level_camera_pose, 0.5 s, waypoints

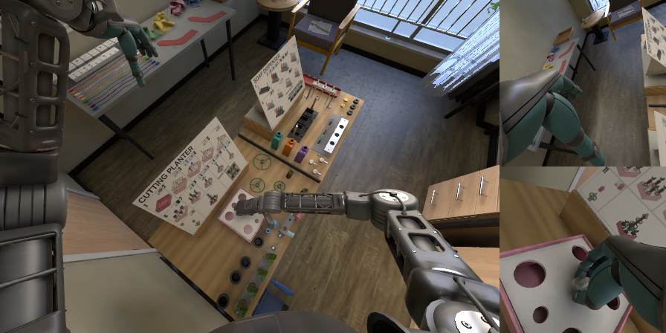R -23 823 125, -2 100 1, -100 -2 6, 19, tips 15 29 124, 24 63 125, 5 63 125, -11 43 56. L -271 293 420, 0 100 0, -1 0 -100, 96, tips 15 12 123, 21 -106 124, 4 -106 125, -13 -107 122. Base. Head -10 66. Camera 894, 0 91 41, 100 0 0
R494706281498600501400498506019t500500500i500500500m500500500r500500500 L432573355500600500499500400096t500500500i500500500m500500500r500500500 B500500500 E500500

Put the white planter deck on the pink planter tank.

R494705281498600501400498506026t500496500i500504500m500504500 E501500
